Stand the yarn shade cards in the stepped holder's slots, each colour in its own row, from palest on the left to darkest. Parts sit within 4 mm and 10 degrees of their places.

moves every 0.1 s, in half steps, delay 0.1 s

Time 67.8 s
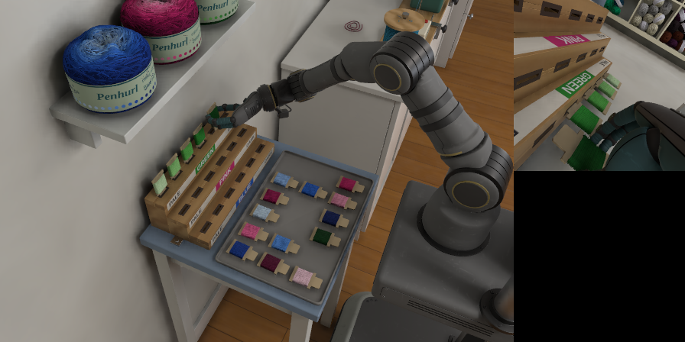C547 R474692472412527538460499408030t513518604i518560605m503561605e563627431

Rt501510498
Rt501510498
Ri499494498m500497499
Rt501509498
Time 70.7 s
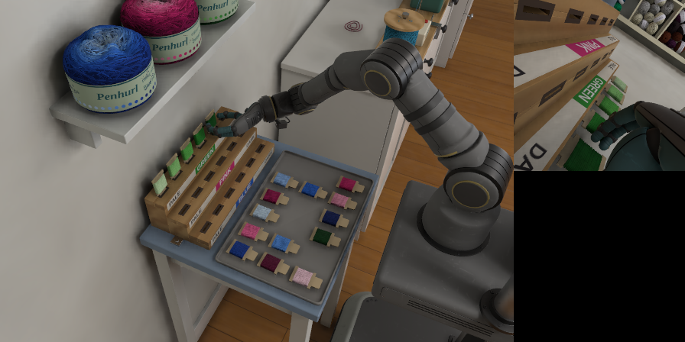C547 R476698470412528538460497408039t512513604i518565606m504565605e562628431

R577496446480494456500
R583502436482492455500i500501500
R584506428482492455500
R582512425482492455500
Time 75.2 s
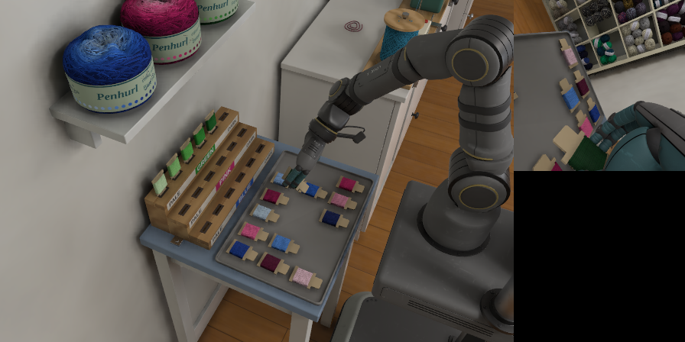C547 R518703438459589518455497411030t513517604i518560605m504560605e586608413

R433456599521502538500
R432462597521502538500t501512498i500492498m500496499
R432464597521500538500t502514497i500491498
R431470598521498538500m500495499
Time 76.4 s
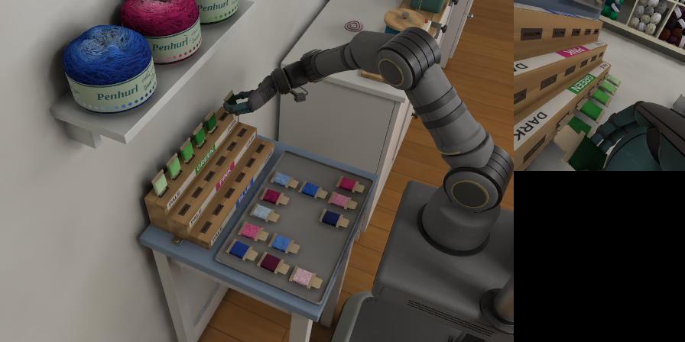C547 R483690482415538537459499409030t513517604i518560605m503560605e565626433

R482520512514500529500
R491512505t500511498i500493498m500497499
R497506502505500509500t500509499i500494499
hold
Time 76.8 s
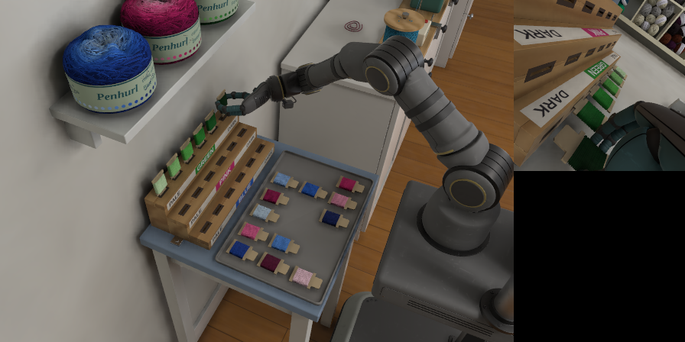C547 R479693485410520539460499408030t513517604i518560605m503560605e562633438

hold
hold
R502502499502502499500
R501506497502504499500t500509498i500495499m500498499
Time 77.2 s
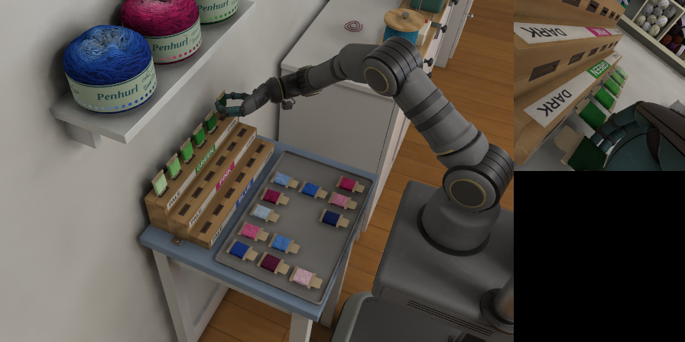C547 R479694485410518539460500408030t513517605i518560605m503560605e562633438

R501506497m500498500
R501506497t500508499
R500506500
R500506500
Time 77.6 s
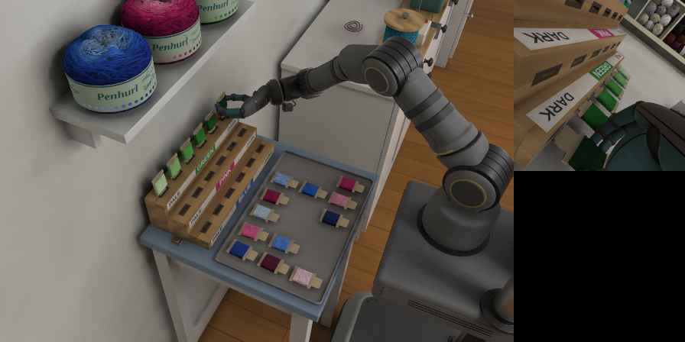C547 R479695485410518541459500409030t513517604i518560605m503560605e562633438

R500508500
R500508500
Ri500496499
Rt501507498
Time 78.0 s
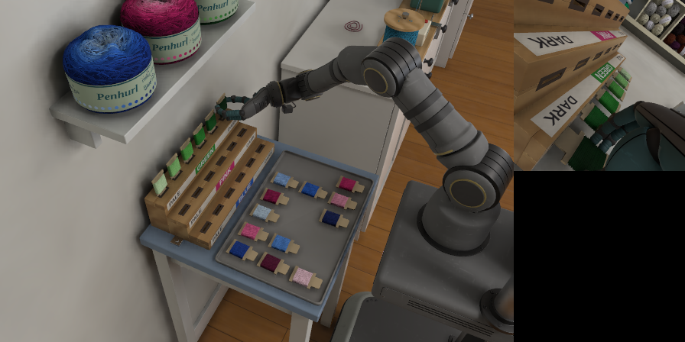C547 R479696485410518541459500409030t513517605i518560605m503560605e562634438

Rt501507499
hold
Rt501508499i499495499m500497499
Rt501509498
R501504502
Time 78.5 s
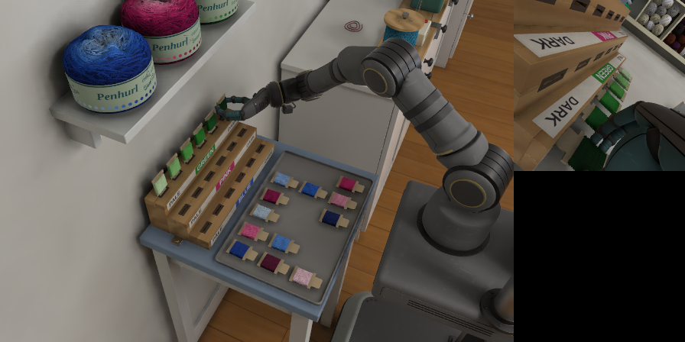C547 R479696485410518541459500409031t513517605i518560605m503560605e562634438

R500510500i500495499
R500514500t500504500i500497500m500499500
R500512500t500500501i501500500m500499500
Rt500499500i500501500m500501500
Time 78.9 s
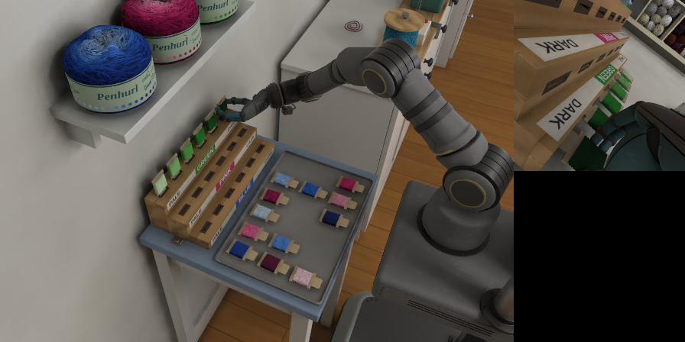C547 R479698485410518541459500409031t513517604i517560605m503560605e561635439

Rt500499500i500502500m500502500
R506500499499500498500t500498500i500503500m500503500
R513496495498500492500t500497500i500503500m500503500
R524492486492500482500i500503500m500504500
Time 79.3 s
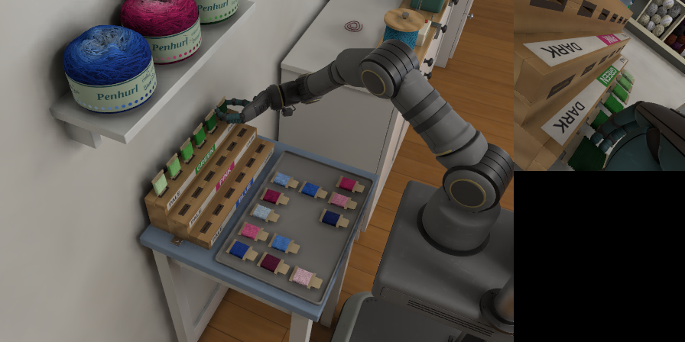C547 R479699484411519540459500409035t513515605i518563605m503563605e562635439

R537490475487498473500t500499500
R549492457483496466500t500498500i500503500m500503500
R559494438483496461500
R563498415482496460500
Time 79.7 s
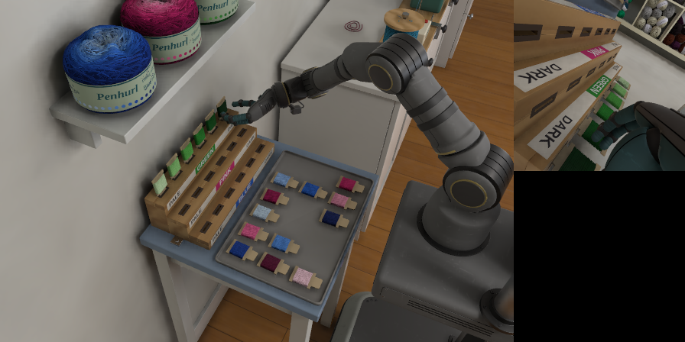C547 R486698480414535538460500408041t513512605i518566605m503567606e565626433

R563504399482496460500
R562510388482494460500
R557514384482494460500
R553518381482494460500
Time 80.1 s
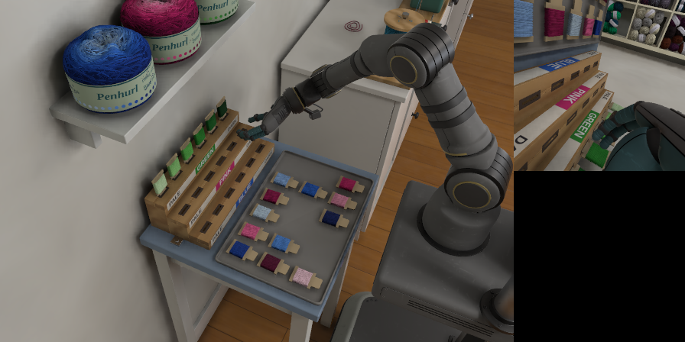C547 R496699463424557531462500408043t513511605i518567605m503567606e572616423

R549520379482496460500
R547520378482496460500
R544522377482498460500
R542524378482498460500
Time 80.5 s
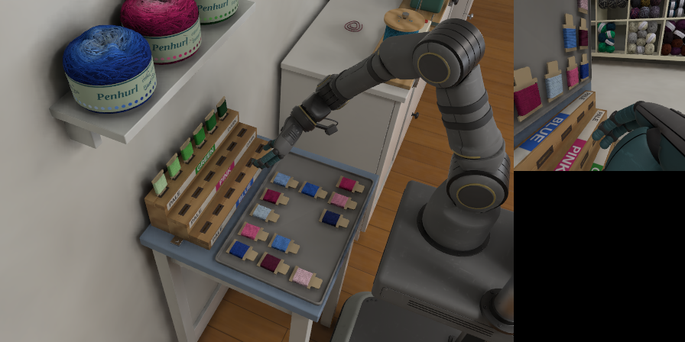C547 R505703442439576523464499407043t513511605i518567605m503567606e579610415

R540526377482500460500
R539526380482500460500
R538526378482502460500
R536528379482502460500
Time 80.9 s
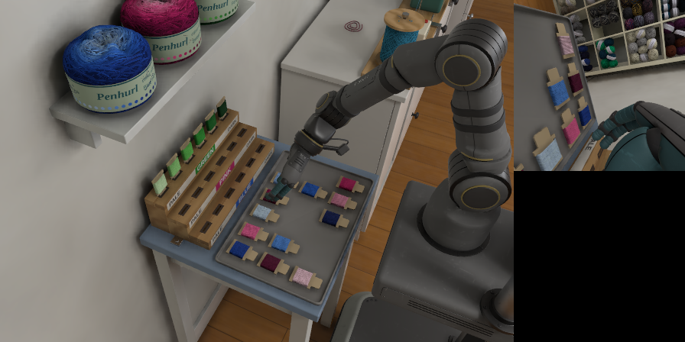C547 R511707424455588516464498407043t513511605i518567605m503567606e583608411

R536532379482504460500
R535534382482504460500
R533534386482504460500
R529534395482504460500
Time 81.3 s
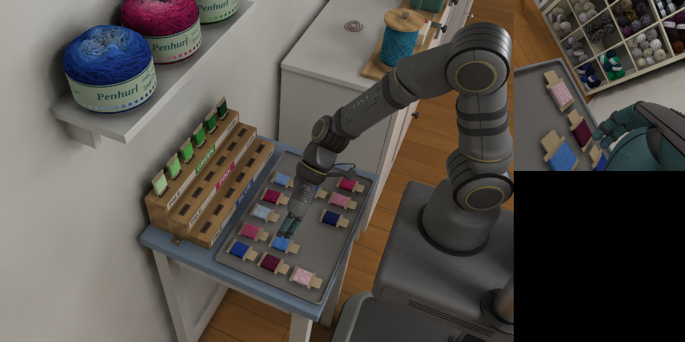C547 R518713403477597507461498408043t513511605i518567605m503567606e584608407

R523534410480504461500
R517532431482502464500
R511528453484500470500
R506522474488500479500
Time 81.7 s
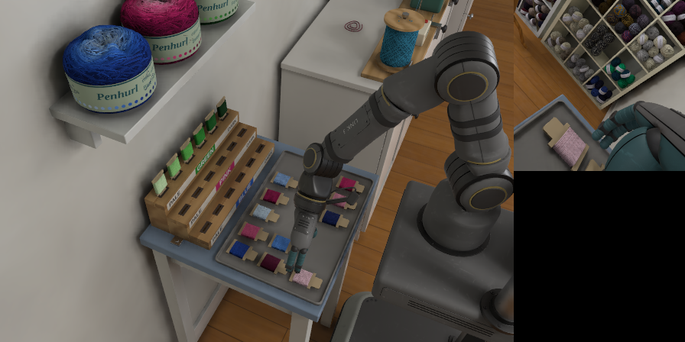C547 R523719387500600497459497409043t513511605i518567605m503567606e577610404

R502512487493500488500
hold
hold
hold
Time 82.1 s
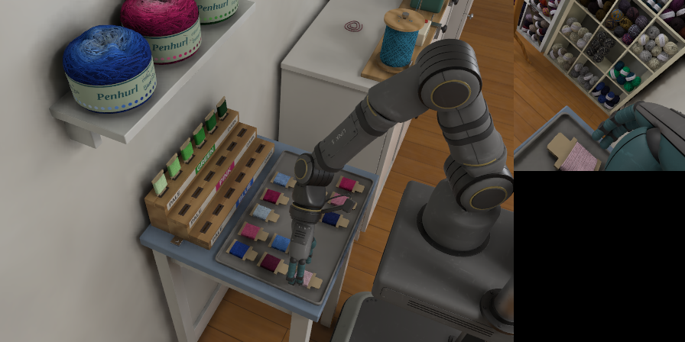C547 R524722383509599492458497409043t513511605i518567605m503567606e573612403

R498512501
R497524499t500504500i500497500m500497500
R497532499t500506500i500495500m500495500
R498530501i500495500m500495500
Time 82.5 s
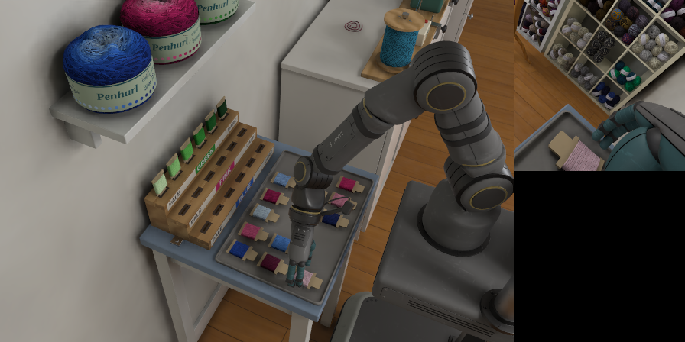C547 R524725383510599492458497409038t513514605i518565605m503565606e570614403

R499520503t500505500i500495500m500495500
Ri500498500m500499500
R501506502t500509498i500495499m500497499
Rt501514497i500491498m500495499
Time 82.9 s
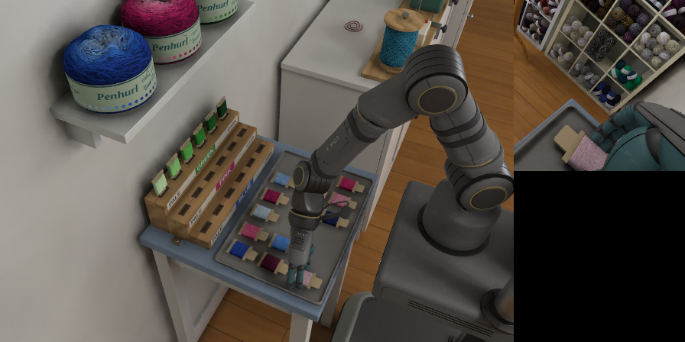C547 R524727383509599493458497409031t513517605i518561605m503561605e568615403

R500496500501500506500t501517496i500490498
R498486501505500513500t501517496i499490498m500494499
R490466508511502524500
R481448515516504532500t501512497i499492498m500495498
R461436524518506540500t501508499i500494499m500497499
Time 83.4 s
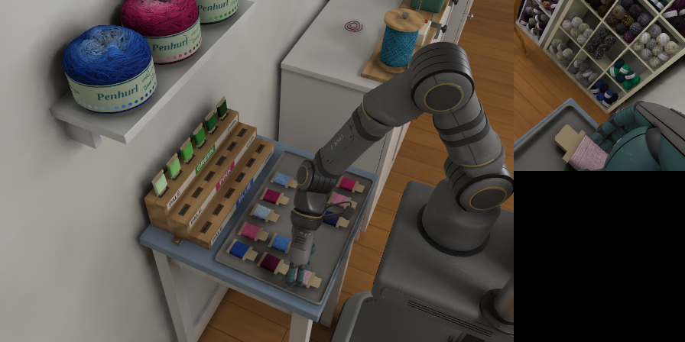C547 R523724383501600496458497409029t513518604i517560605m503561605e574611403

R443432534519506542500
R431436541522508543500
R426440543523508542500
R422446545523508542500
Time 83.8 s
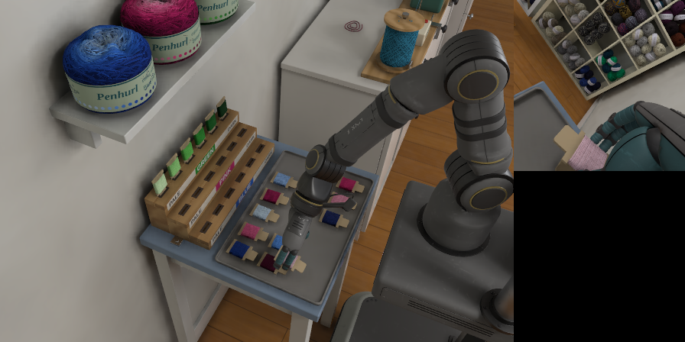C547 R514714388480598506456497410030t513517605i518560605m503561605e582608404

R420450546523508542500
R420456546523506542500t500508498i500495499
R420462545523504542500t500509498
R420466545523502542500t500510498i500494499
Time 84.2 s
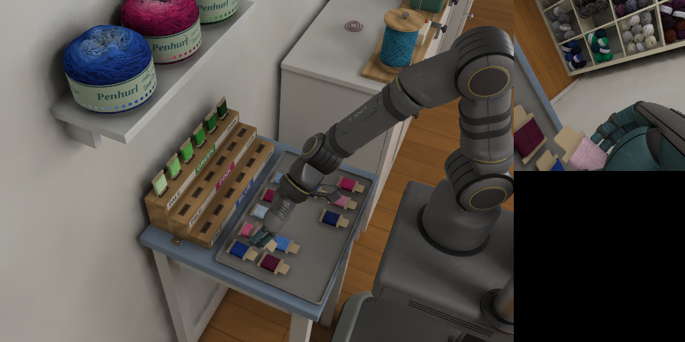C547 R499705397455587522452498412030t513517605i518560605m503561605e584608404

R419470543523500542500t500512498i500493499m501496499
R417474544523498542500t501513497i500492498
R417480544523496542500e450520491
R418486546523494542500m500496499
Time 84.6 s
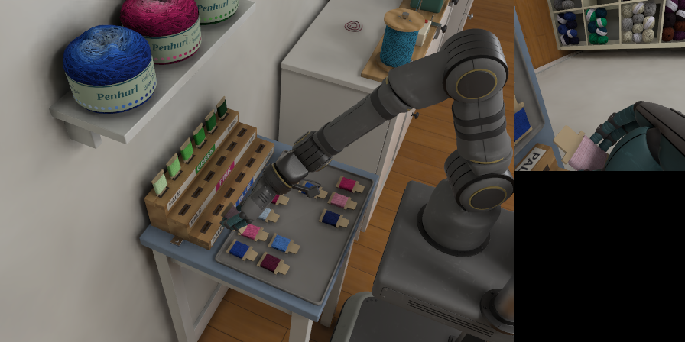C547 R485700404437570532453498412030t513518604i518560605m504561605e578610404

R417492544524494544500
R419502543522494545500
R422512541522492545500
R434520537522494543500
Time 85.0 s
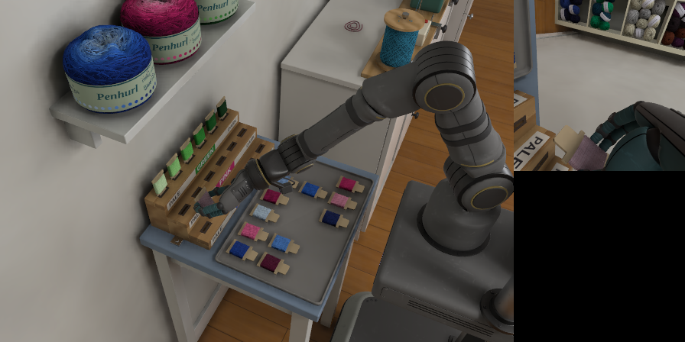C547 R470698411421548537457498410030t513518604i518560605m504561605e566616403

R448524529522494543500
R468524520519498538500
R482520512514498529500
R492512507508500518500t501511498i499494499
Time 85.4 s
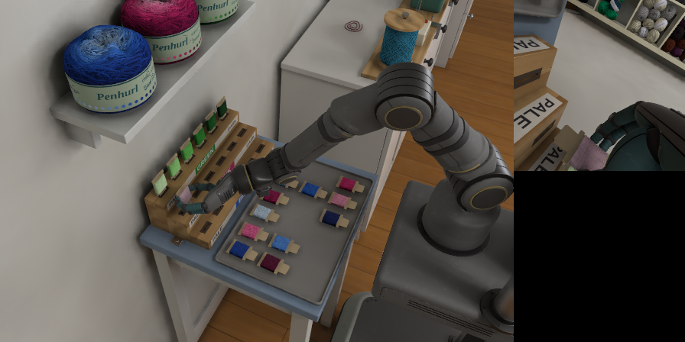C547 R461701416411524539460500408030t513518604i518560605m504561605e556625403

Rt501509498i499495499m500497499
hold
R500500500
Ri500494499
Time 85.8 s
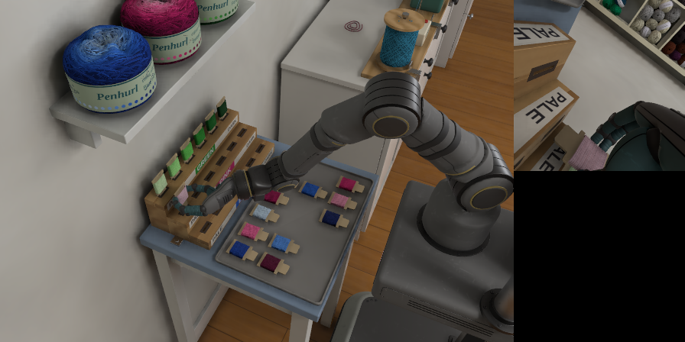C547 R461702416410518539460500408030t513518604i517560605m504561605e554627403

Rt501510498i500493499m500496499
R501502502t501511498
R499506503500498500500
R499510503
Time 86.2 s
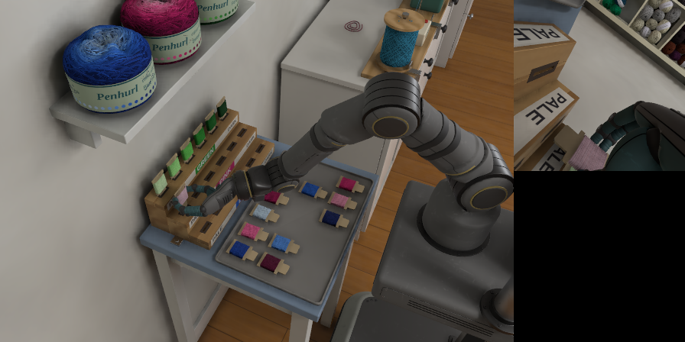C547 R461702416410518539460500408030t513518604i518560605m503561605e554627403

Rt501510498
R500508500
R500506500501500502500
R501506502
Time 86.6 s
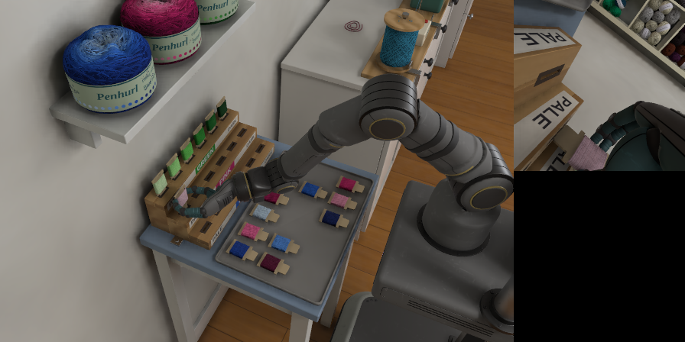C547 R460704416410518539461500408030t513518604i518560605m503561605e553628403

R501506502
R501506502
Rm500497499
hold
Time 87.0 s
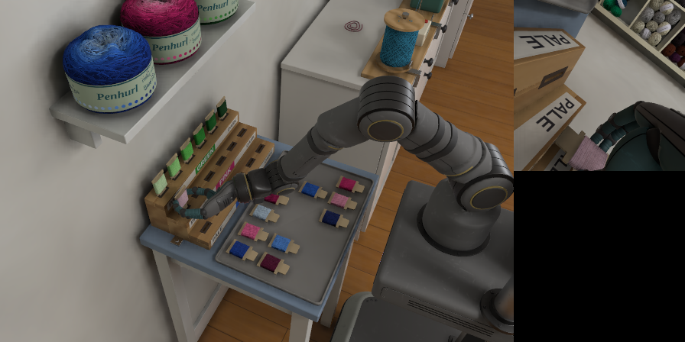C547 R460705416409517539461500408030t513518604i518560605m503561605e553629403

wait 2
R501506502
R501512502t500507499i500495499
R501514502t500502500i500498500m500499500
Rt500499500i500501500m500501500
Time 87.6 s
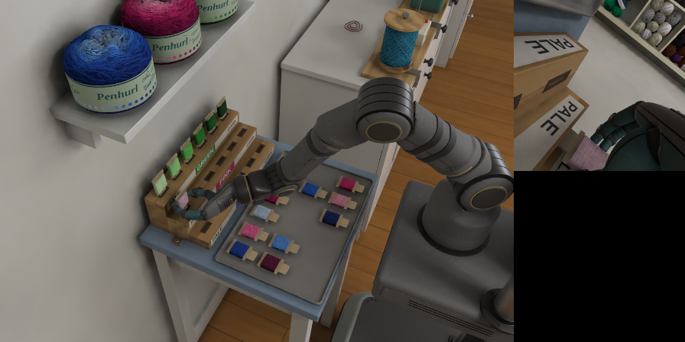C547 R460706416409517539461500408030t513517604i518560605m503561605e552630403

Rt500499500i500502500m500502500
R501500502499500498500t500499500i500502500m500502500
R508498498496500493500t500498500i500503500m500503500
R518494495494500485500t500497500i500503500m500503500
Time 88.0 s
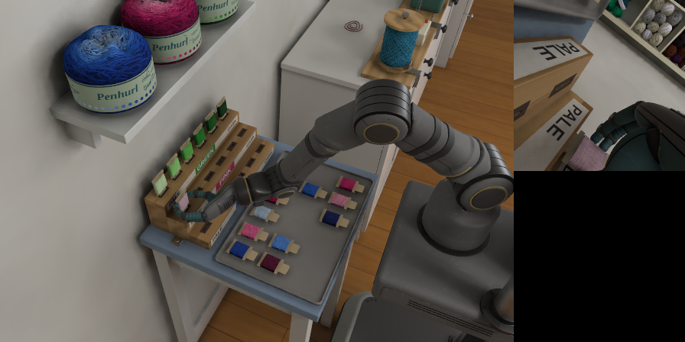C547 R461707416409517539461500408034t513516604i518562606m503563605e551631403

R535490490489498476500i500503500
R553486489484498468500
R577488494482496460500t500498500i500502500m500502500
R596490500480496456500
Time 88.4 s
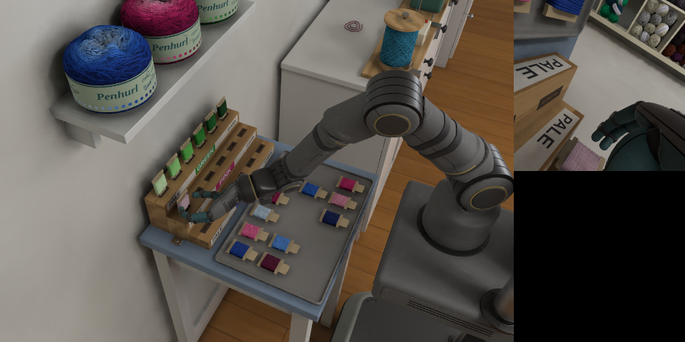C547 R465706414412530537461499408039t513513604i518565606m503565605e556625403

R608496509480496456500
R612500516480496456500
R611504523482496455500
R610504528482496455500
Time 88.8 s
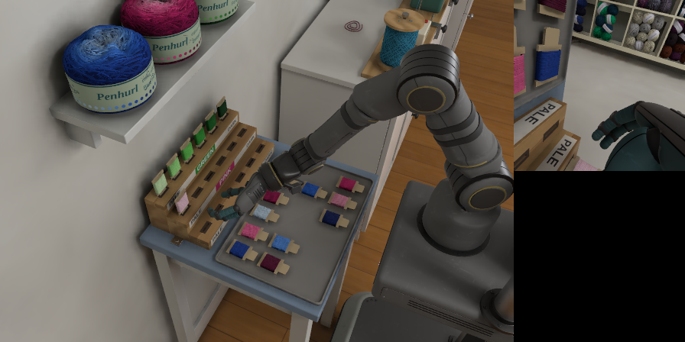C547 R482706415422554530463498407042t513512604i518567606m503567605e568615406

R609506531481496453500
R608510534481498453500
R608512534481498453500
R607514537481500453500
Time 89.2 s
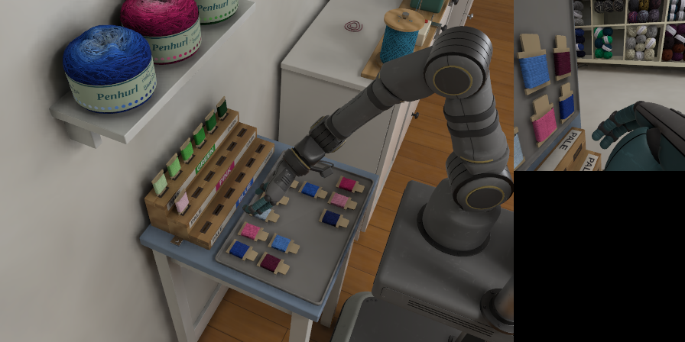C547 R501708419438575522464498407042t513512604i518567606m503567605e578610409

R605516538481502453500
R604516539481504453500
R602518540481504453500
R603520541481504453500
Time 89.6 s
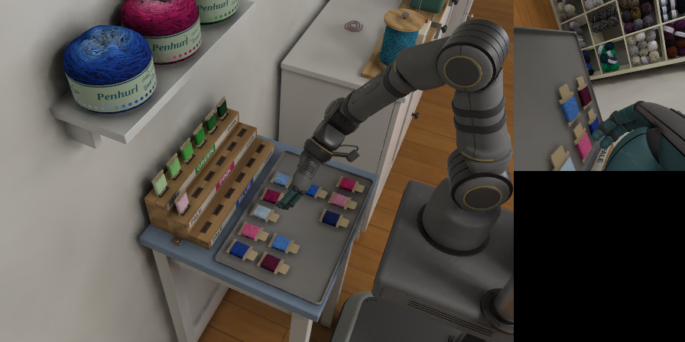C547 R519711424459590513463497407042t513512604i518567606m503567605e583608411

R603524541479504454500e477510513
R601526542479506454500
R590528539479504454500
R576530533480504456500
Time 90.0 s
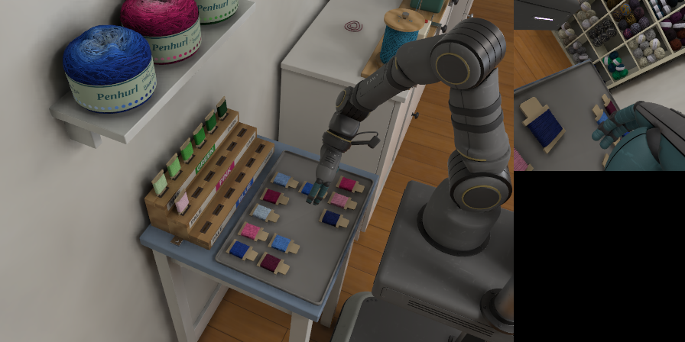C547 R537715431483599503460496409042t513512604i518567606m503567605e581609413

R553528526483502461500
R535526517487502468500
R519518510
hold
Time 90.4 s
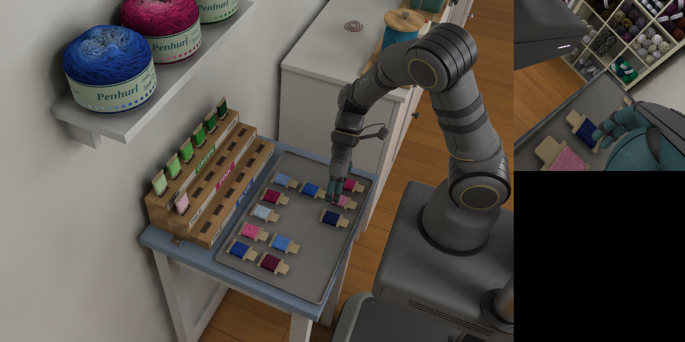C547 R548719435506600493457496410042t513512604i518567606m503567605e573614417

hold
hold
hold
R498514501
R496530500498500501500t500503500i500497500m500497500
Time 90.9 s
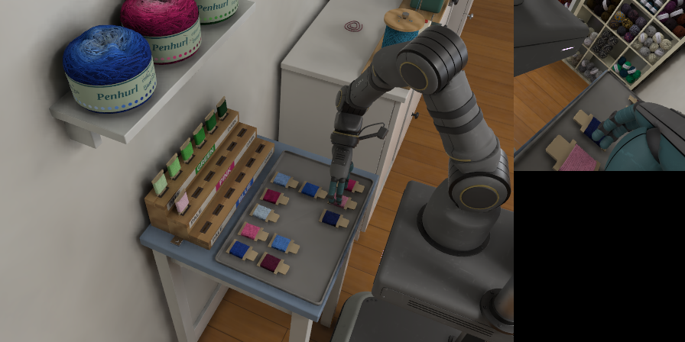C547 R549721435510599492457497410042t513512604i518567606m503567605e570616418

R496538500t500506500i500495500m500495500
R497534499i500495500m500495500
R500522500t500505500i500494500m500495500
R500512500t500501500i500498500m500499500
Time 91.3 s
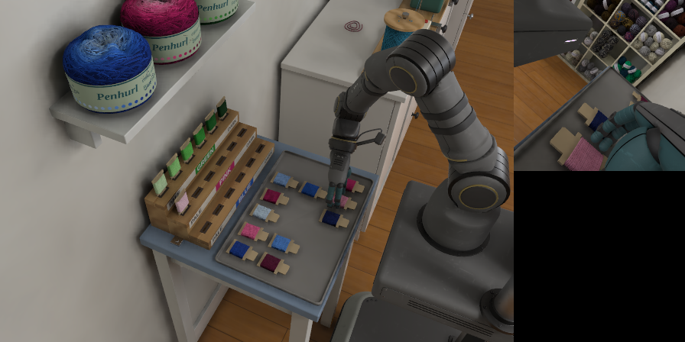C547 R549726435509599491457496410034t513516605i518563606m503563605e567618420

Rt500507499i500495499m500498499
R500504500t501513497i500492498m500497499
R500496500503500505500t501516496i499490497m500495498
R496486497505500513500m500496499
